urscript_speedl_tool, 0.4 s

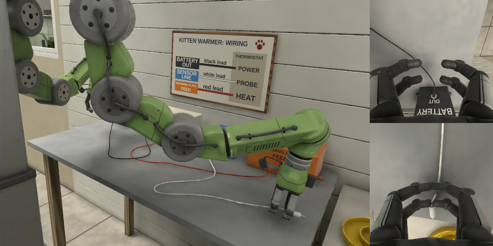R 276 443 639, -13 99 6, 40 0 92, 0, tips 18 -5 130, 18 5 131, -18 8 128, -18 -8 128. L -389 363 1240, 1 100 1, -77 0 64, 34, tips 18 25 130, 18 -25 131, -18 -25 131, -18 25 131. Base. Camera 466, 1 30 95, 100 -5 0

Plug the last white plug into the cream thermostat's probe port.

speedl(in_tool([0.000, 0.000, -0.007, 0.00, 0.00, 0.00]), a=5) # right
rq_move(255) # right
set_thumb([0.000, 0.000, 0.000]) # right
set_index([0.000, 0.000, 0.000]) # right
set_middle([0.000, 0.000, 0.000]) # right
set_ring([0.000, 0.000, 0.000]) # right
speedl(in_tool([0.001, 0.001, 0.000, 0.00, 0.00, 0.00]), a=5) # left
rq_move(186) # left
set_thumb([0.000, 0.000, 0.000]) # left
set_index([0.000, 0.000, 0.000]) # left
set_middle([0.000, 0.000, 0.000]) # left
set_ring([0.000, 0.000, 0.000]) # left
set_base([0.000, 0.000, 0.000])
